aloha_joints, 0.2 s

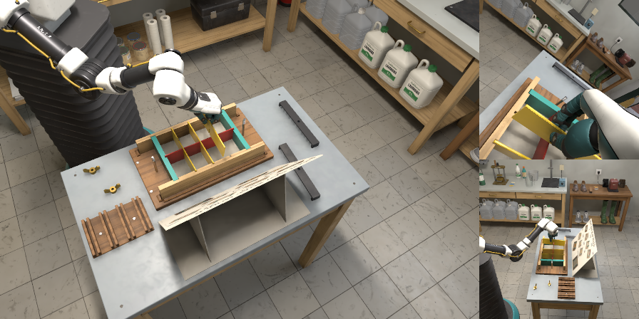R joints 46 6 77 31 -94 -37, 618 -196 147, -1 2 -100, 72 70 1, 0, tips 15 40 124, 23 54 125, 6 54 125, -10 43 56, -22 42 51. Torso joints 391. Base. Camera 878 -853 970, -12 55 -83, 96 27 4
[0.796, 0.104, 1.346, 0.549, -1.639, -0.646, 0.00, 0.015, 0.040, 0.124, 0.023, 0.054, 0.125, 0.006, 0.054, 0.125, -0.010, 0.043, 0.056, -0.022, 0.042, 0.051, 0.391, 0.000, 0.000, 0.000]

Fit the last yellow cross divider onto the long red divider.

[0.828, 0.081, 1.264, 0.568, -1.585, -0.658, 0.00, 0.016, 0.054, 0.119, 0.022, 0.046, 0.123, 0.006, 0.048, 0.122, -0.010, 0.043, 0.056, -0.021, 0.041, 0.051, 0.391, 0.000, 0.000, 0.000]
